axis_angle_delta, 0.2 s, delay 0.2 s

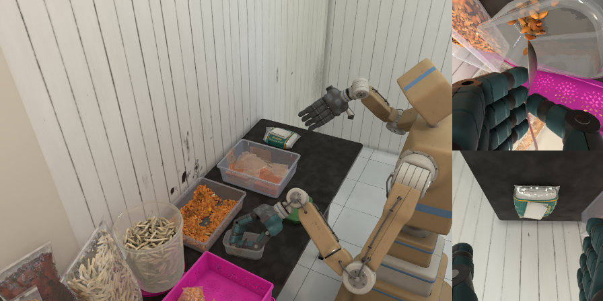R 576 -304 966, 77 0 -64, 0 100 0, 156, tips 0 -96 181, 43 93 184, 14 93 184, -14 93 184, -43 93 184. L 536 522 865, 58 61 -54, -80 33 -49, 0, tips 0 11 178, 43 -10 183, 14 -10 183, -14 -10 183, -43 -10 183. Camera -29 1410 2031, 45 -68 -58, -85 -52 -6

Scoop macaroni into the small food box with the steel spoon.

right position: 0.0 0.0 0.0; rotation: 0.42 -0.66 0.63 0.1
left position: 0.5 -0.7 0.3; rotation: 0.38 0.67 0.64 15.5; thumb: 0.0 -2.0 -1.0; index: 0.0 0.8 -0.4; middle: 0.0 1.0 -0.4; ring: 0.0 1.0 -0.4; little: 0.0 0.9 -0.4
